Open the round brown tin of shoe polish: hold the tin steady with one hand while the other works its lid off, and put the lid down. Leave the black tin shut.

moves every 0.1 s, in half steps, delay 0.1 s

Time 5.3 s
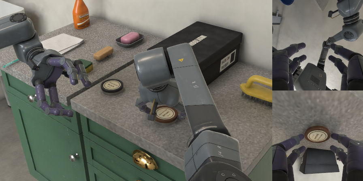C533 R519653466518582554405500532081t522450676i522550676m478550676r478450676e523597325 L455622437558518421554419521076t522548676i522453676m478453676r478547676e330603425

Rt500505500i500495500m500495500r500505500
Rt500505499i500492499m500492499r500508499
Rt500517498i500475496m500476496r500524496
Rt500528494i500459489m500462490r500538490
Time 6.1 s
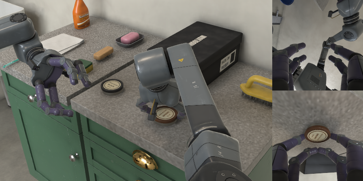C533 R519653466518582554405500532072t522455676i522546676m478507666r478493666e523597325 L455622437558518421554419521076t522548676i522453676m478453676r478547676e330603425

Ri500448483
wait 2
R498486498500500502500 L502500498494500499500
R495468495500500504500 L504500500489498495500
R491446489503502508500e517482488 L508502501483496492500
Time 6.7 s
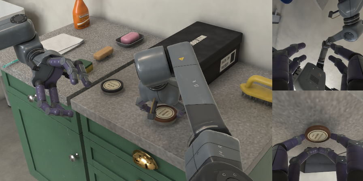C533 R518651465517582554405499532072t522455676i522547676m478507667r478493667e523597324 L455622436558515420553419524076t522548676i522453676m478453676r478547676e330603424

R481430480504502514500 L510504501474494489500
R468426470504502520500 L512504499470492488500
R457430463507504523500 L514502498470492486500e515546474
R450436458507504525500 L514502498470492486500e522560463
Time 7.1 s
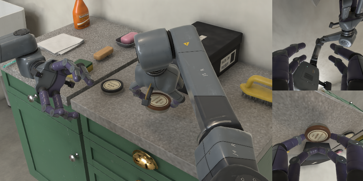C533 R513636460509581557407487534072t522455676i522546676m478507667r478493667e528594320 L458622437563495422545421542076t522548676i522453676m478453676r478547676e332609422

R448438454507504527500 L514504498470492486500e525564459
R446438452505504528500 L514504500470492486500e529562454
R446438454505504528500 L514504500468492486500e530560452
R446440454507504527500 L514504498468492486500e532558448
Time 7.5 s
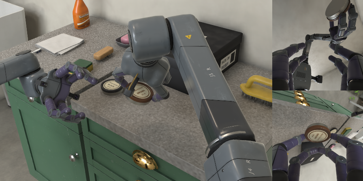C533 R500622450495578562413467536072t522455676i522546676m478507667r478493667e531595311 L461622437565470431533429562076t522548676i522453676m478453676r478547676e337622413

R444440455507504525500 L514504498470492486500e535556443
R446442454505504526500 L514502496470492486500e537552441
R450446458505504526500 L516502496468492486500e539550439
R464460470504502520500 L516504498468492486500e543546436
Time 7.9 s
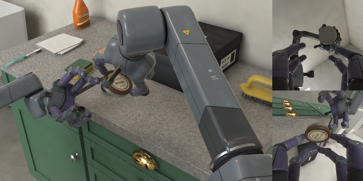C533 R488609440483573566423449537072t522455676i522546676m478507667r478493667e533597304 L464622437565448444522443579076t522548676i522453676m478453676r478547676e345635401

R477476481503502512500 L516502498470492486500e545542436
R489488491 L516502498470492486500e546538432
L516502498468492486500e548534430
R500498500500498502500 L514502496470492486500e548528430
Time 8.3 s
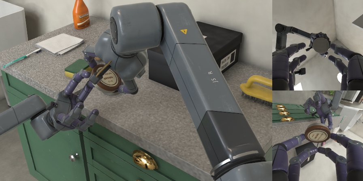C533 R484604437479570568427442537072t522455676i522546676m478507667r478493667e534598300 L467622438561430462512461591076t522548676i522453676m478453676r478547676e355644386

R500500500 L514502496474492485500e548522434
L510502499479494491500e538514449
L506500499485498494500e526508465
hold
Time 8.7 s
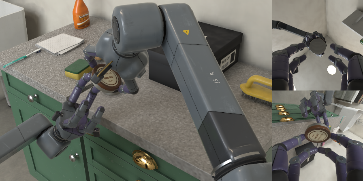C533 R484604437478570568427442536072t522455676i522546676m478507667r478493667e534598300 L470622438556420479505478597076t522548676i522453676m478453676r478547676e364649373

hold
L500500500
hold
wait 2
L506490497
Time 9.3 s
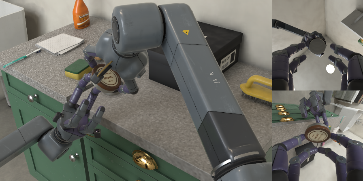C533 R484604437478570568427442536072t522455676i522546676m478507667r478493667e534598300 L470622438555419480504479598076t522548676i522453676m478453676r478547676e366649371

L511480495
L519468492500498500500
L525460489t500499500i500501500m500501500r500499500
L523462489
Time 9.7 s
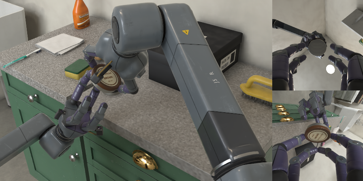C533 R484604437478570568427442536072t522455676i522546676m478507667r478493667e534598300 L472618437555419481504479598076t522548676i522453676m478453676r478547676e367649370

L519470492500500502500
L512480497
L506490497
hold
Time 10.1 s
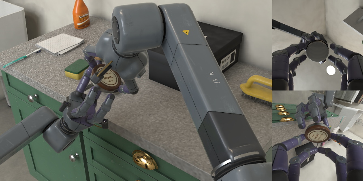C533 R484604437478570568427442536072t522455676i522546676m478507667r478493667e534598300 L477611435556419480504479598074t522547676i522453676m478453676r478547676e367650370

hold
L500500500t500496500i500504500m500504500r500496500
Lt500495500i500505500m500505500r500495500
Lt500495500i500505500m500505500r500495500
Lt500495500i500505500m500505500r500495500
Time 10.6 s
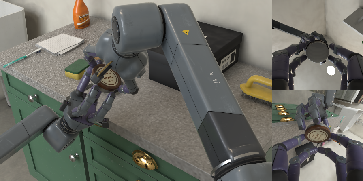C533 R484604437478570568427442536072t522455676i522546676m478507667r478493667e534598300 L477611435556419481504479598069t522544676i522456676m478456676r478544676e367650369

Lt500495500i500505500m500501500r500495500
Lt500499500i500501500r500495500
Lt500494499i500508499m500509499r500492499
Li500509498m500511498r500492498
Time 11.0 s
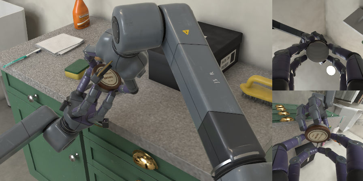C533 R484604437478570568427442536072t522455676i522546676m478507667r478493667e534598300 L477611435556419481504479598062t522540676i522459676m478457676r478540676e367650369

Lt500494499i500510498
Li500507499m500507499r500493499
Lt500493499i500509499m500508499r500491499
Lt500492499i500510499m500510499r500489499
Lt500492498i500512498m500511498r500488498
Rt500529493i500460490m500494497r500506497 Lt500491498i500513497m500513498r500487497
Rt500510499i500486499m500498499r500502499 Lt500491498i500515497m500514497r500486497
Rt500499500i500501500m500501500r500499500 Lt500490498i500516497m500515497r500485497
